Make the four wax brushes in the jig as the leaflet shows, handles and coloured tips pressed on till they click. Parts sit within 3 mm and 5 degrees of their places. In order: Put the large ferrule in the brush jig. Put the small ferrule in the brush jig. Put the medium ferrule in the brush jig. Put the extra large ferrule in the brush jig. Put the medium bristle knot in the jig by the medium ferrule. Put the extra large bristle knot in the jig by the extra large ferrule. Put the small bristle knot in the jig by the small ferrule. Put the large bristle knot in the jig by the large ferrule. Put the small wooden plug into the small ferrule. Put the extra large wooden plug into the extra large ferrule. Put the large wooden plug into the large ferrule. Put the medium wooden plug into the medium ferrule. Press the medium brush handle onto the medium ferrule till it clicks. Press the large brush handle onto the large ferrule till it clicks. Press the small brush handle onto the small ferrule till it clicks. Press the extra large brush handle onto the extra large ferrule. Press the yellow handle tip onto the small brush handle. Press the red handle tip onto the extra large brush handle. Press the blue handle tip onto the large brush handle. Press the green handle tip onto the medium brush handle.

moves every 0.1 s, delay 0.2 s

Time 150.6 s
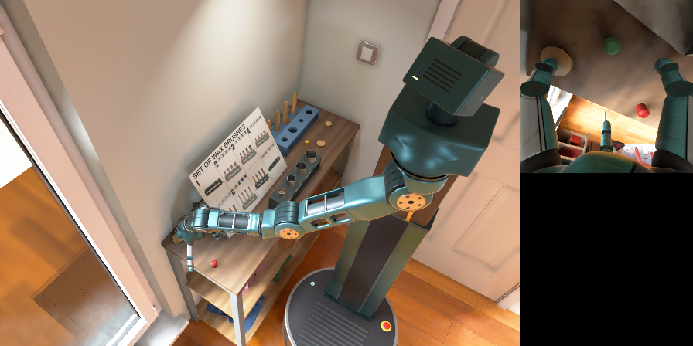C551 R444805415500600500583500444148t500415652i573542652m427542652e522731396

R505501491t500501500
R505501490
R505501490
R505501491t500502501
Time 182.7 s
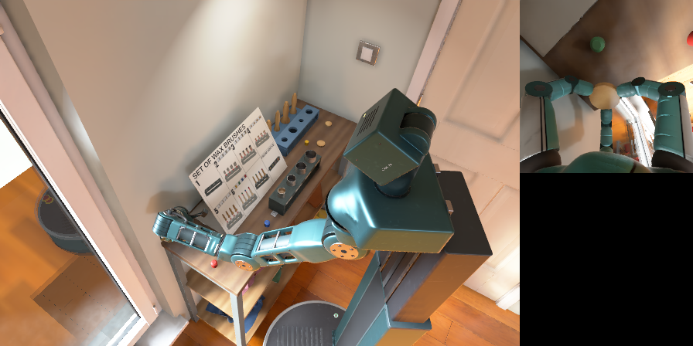C551 R435799421499600509483508402038t500470636i522513634m477513635e495750378

R560479504503508500500
R560483520501507500500
R557488533499506500500
R552492542498505499500t500508496i491494496m510493495
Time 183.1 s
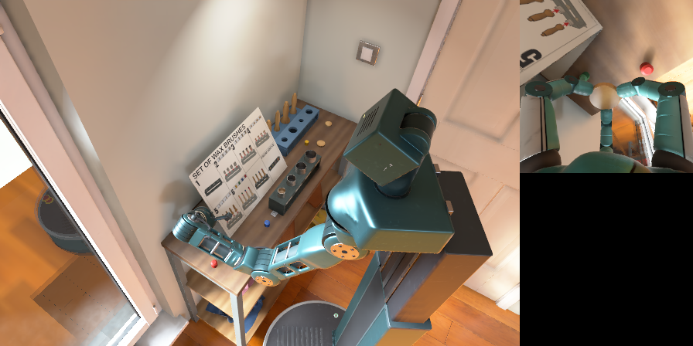C551 R456789417498599515470513406038t500470636i522513634m477513635e509761373

R548494547498504499500i492494496m510493495
R546495549498504499500i492494496m510493495
R545496550498504500500i491494495m510492494
R545496550498504500500i491494495m510492494
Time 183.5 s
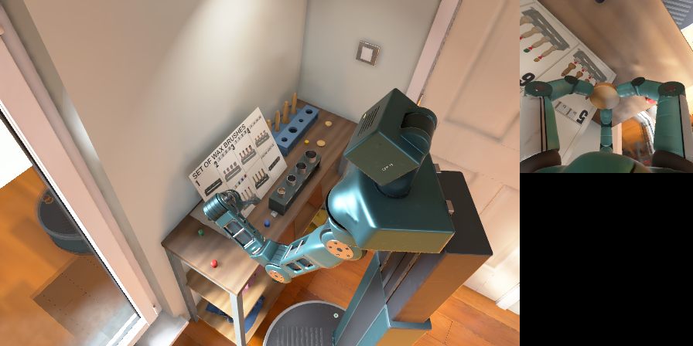C551 R480785434499599512463511408038t500470636i522513635m477513635e521765381

R545496550498504500500i491494495m510492494
R546496550498505500500i492494495m510492494
R546495549498505500500i492494495m510492494
R546495548498505500500i492494495m510492494
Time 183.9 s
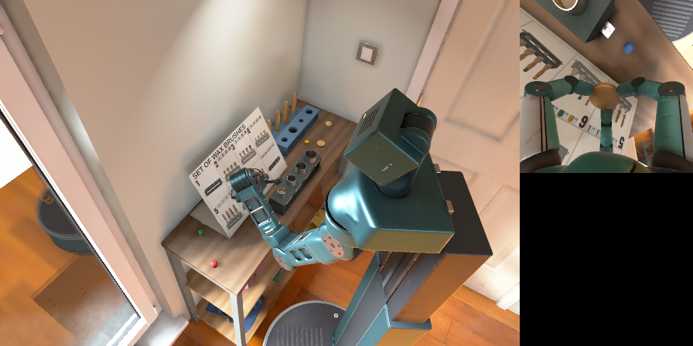C551 R497783452499600508458507409038t500470636i522513635m477513635e525764389

R546494547499505500500i492494496m509492495
R547494547499506499500i492494496m509492495
R546493547499506499500t500509495i492494496m509492494
R545493548499505500500i492493495m509492494
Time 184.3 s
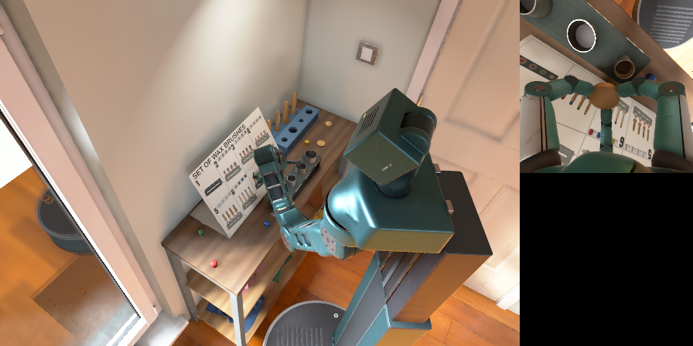C551 R518781474499600505451504413038t500470636i522513635m477513635e533757406

R545493548499505500500i492493495m509492494
R545494548500505500500i492493496m509492495
R542495546500505500500i492493496m509492495
R535497538500504500500i492493496m509491495
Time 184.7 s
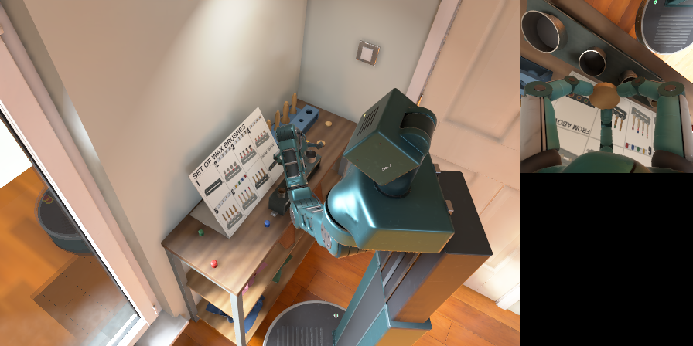C551 R537778493500600501444501417038t500471636i522513635m477513635e540747421

R526500529500504500500i492493495m509491494
R516504520500504499500i492493495m509491494
R509506512500504499500i492493495m509491494
R503507505i492493495m509491494
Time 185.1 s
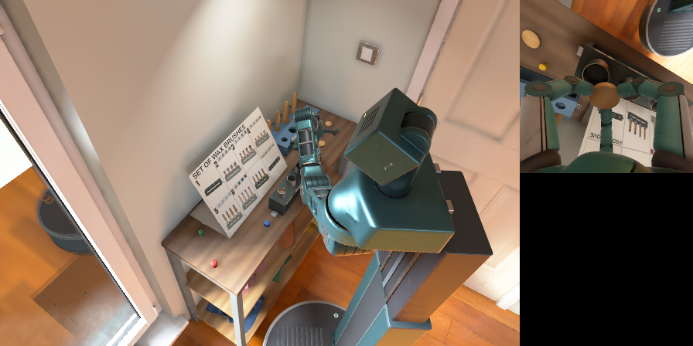C551 R550778507499600500440500420038t500471636i522513635m477513635e545738429

R501506501i492493495m509491494
R500504500i492493495m509491494
Ri492493495m509491494
Ri492493495m509491494
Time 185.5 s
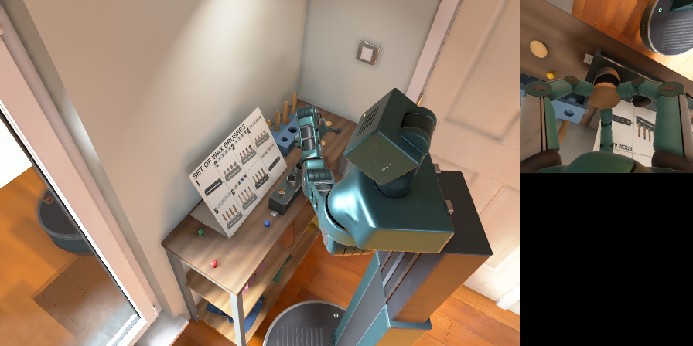C551 R553781510500600500437500422038t500471636i522513635m477513635e546734431

Ri492493495m509491494
Ri492493495m509491494
Ri492493495m509491494
Ri492493495m509491494
Ri492493495m509491494
R500500499i492493495m509491494
Ri492493495m509491494
Ri492493495m509491494
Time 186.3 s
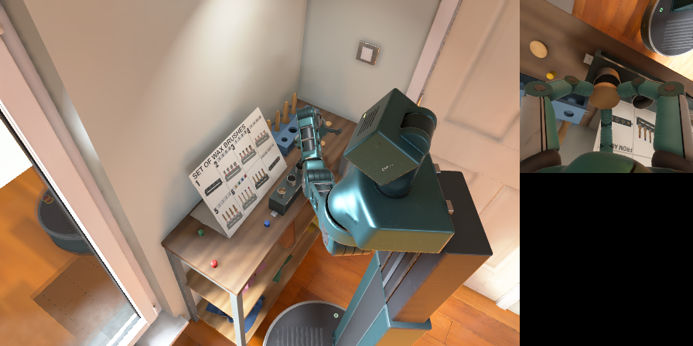C551 R553781510500600500437500422038t500471636i522513635m477513635e546735431

Ri492493495m509491494
Ri492493495m509491494
Ri492493495m509491494
R500504499i492493495m509490494
R500509497i492493495m509490494
R500513497i492493495m509490494
R500511499i492493495m509490494
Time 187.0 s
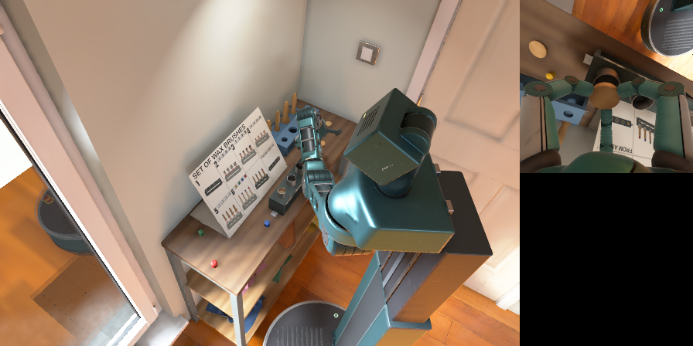C551 R553782510500600500437500422038t500471636i522513635m477513635e546735431

R500507500i492493495m509490494
R500504500i492493495m508490494
Ri493493495m508490494
Ri493493495m508490494
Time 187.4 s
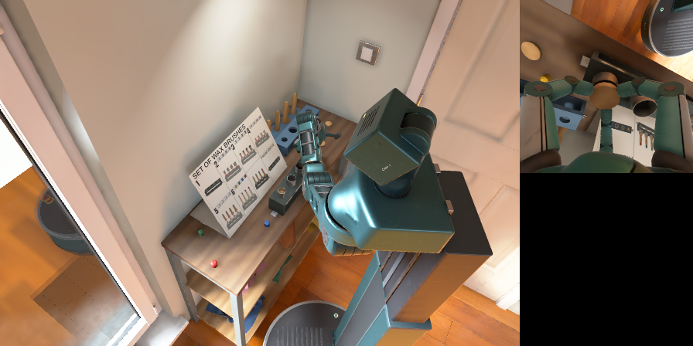C551 R553786509500600500437500422038t500471636i522513635m477513635e546736430

Ri493493495m508490494
Ri493493496m508490495
Ri493494496m508492495
Rt500504498i497497498m504496498
Rt500499500i499500500m501500500
Rt500499500i501500500m499500500
Rt500498500i501501500m499501500
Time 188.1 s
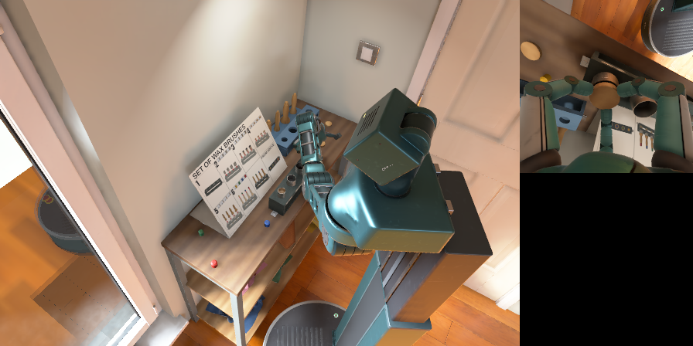C551 R553786509500600500437500422039t500470636i522513635m476514636e546737430

Rt500498500i502501500m498501500
Rt500497501i503502499m497502500
Rt500498502
Rt500499501i503502501m498501501
Rt500501500i502501502
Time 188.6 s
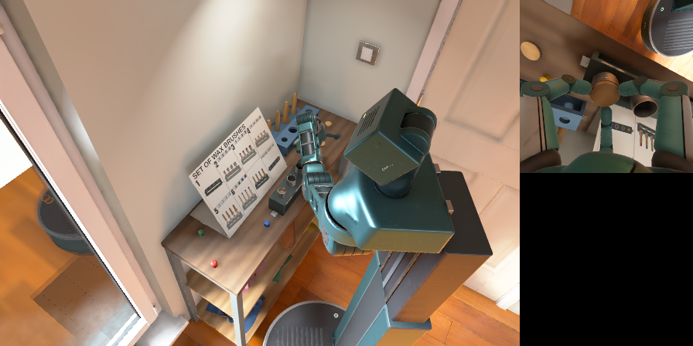C551 R553786509500600500437500422046t500467637i525515635m473515636e546737430

Rt500501500i502501502
hold
hold
R499490498500499500500
R496482494500496500500
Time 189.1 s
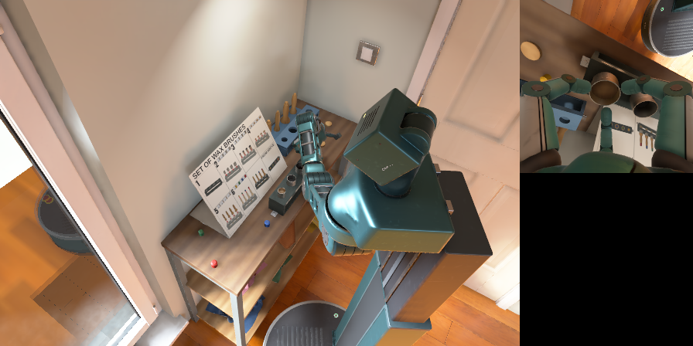C551 R553786509500600500437500422049t500467638i528516637m472516637e546737430

R483480480500491500500
R470485463499486500500
R459490451499485500500
R456494447499486500500
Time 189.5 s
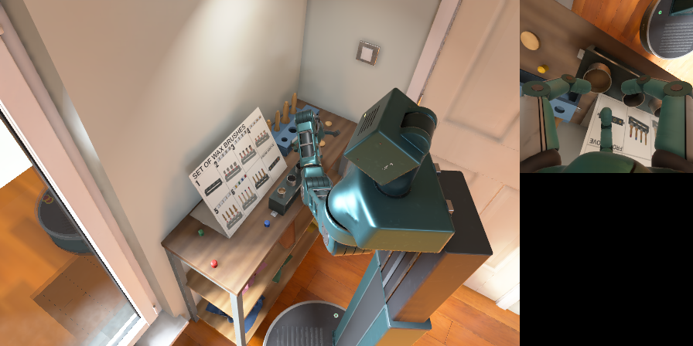C551 R549780504500600500444501417049t500467638i528516637m472516637e545740428

R455496445499486500500
R455496446498486500500
R455495446498486501500
R455495446498486501500
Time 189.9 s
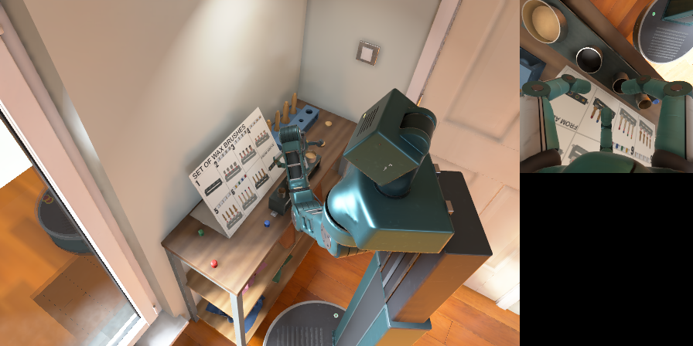C551 R528777480501600500465501407049t500467638i528516637m472516637e537755410

R455496445499485500500
R455496446499485500500
R454497446499485500500
R454498447498485501500
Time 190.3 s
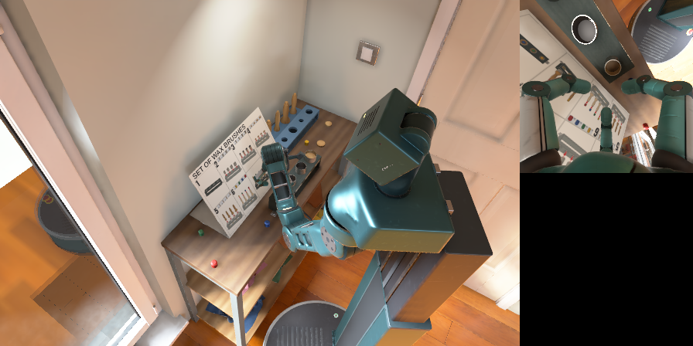C551 R512775461500600500482500402049t500467638i528516637m472516637e532760401

R454499447499484501500
R454499447499483501500
R454500446500482500500
R455501447500483500500
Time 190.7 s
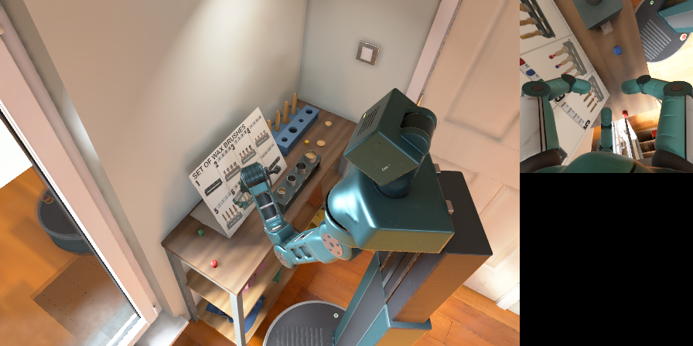C551 R491774437500600500507500400049t500467638i528516637m472516637e524764387

R456501449500484500500
R460500454499486500500
R469500464499489500500
R479499475499493501500
